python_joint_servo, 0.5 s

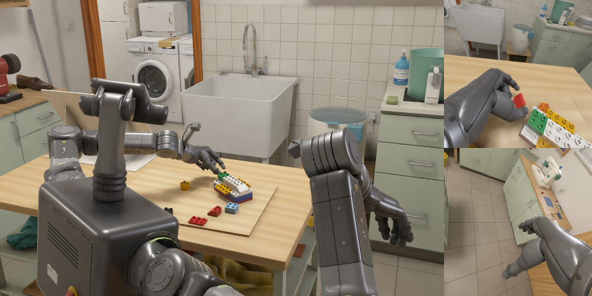R joints 145 89 -77 122 95 -111 43, 330 -406 232, 0 0 -100, 98 -20 0, 96, tips 15 -12 123, 21 106 124, 4 106 125, -13 107 122, -28 104 102. L joints 111 72 -104 108 49 -43 114, 616 321 52, 47 -54 -70, -75 -66 1, 27, tips 15 -18 125, 15 -76 126, 6 -43 74, -10 -41 66, -21 -39 59. Torso joints 167. Base. Camera -296 -776 687, 60 71 -36, 76 -65 -3
right.servo_j([2.523, 1.550, -1.347, 2.134, 1.665, -1.930, 0.742])
right.gripper.move(0.096)
right.move_thumb(0.015, -0.012, 0.123)
right.move_index(0.021, 0.106, 0.124)
right.move_middle(0.004, 0.106, 0.125)
right.move_ring(-0.013, 0.107, 0.122)
right.move_little(-0.028, 0.104, 0.102)
left.servo_j([1.943, 1.249, -1.817, 1.891, 0.861, -0.747, 1.996])
left.gripper.move(0.027)
left.move_thumb(0.015, -0.018, 0.125)
left.move_index(0.015, -0.076, 0.126)
left.move_middle(0.006, -0.043, 0.074)
left.move_ring(-0.010, -0.041, 0.066)
left.move_little(-0.021, -0.039, 0.059)
torso.move(0.167)
base.move(0.000, 0.000, 0.000)

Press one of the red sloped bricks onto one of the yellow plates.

left.servo_j([1.889, 1.246, -1.819, 1.884, 0.792, -0.714, 2.045])
left.gripper.move(0.024)
left.move_thumb(0.015, -0.021, 0.125)
left.move_index(0.015, -0.073, 0.126)
left.move_ring(-0.010, -0.041, 0.065)
